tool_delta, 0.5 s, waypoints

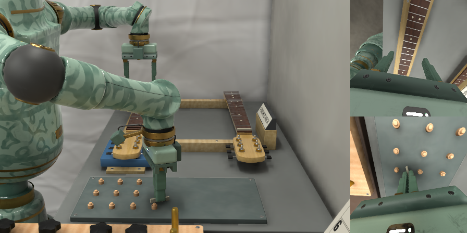R -36 451 911, 0 100 0, -28 0 96, 4. L -116 328 1500, 0 100 0, 100 0 -3, 75. Base. Camera 469, 0 29 96, 100 1 0

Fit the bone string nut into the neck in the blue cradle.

R496564459500499506497 L500500500 B500500500
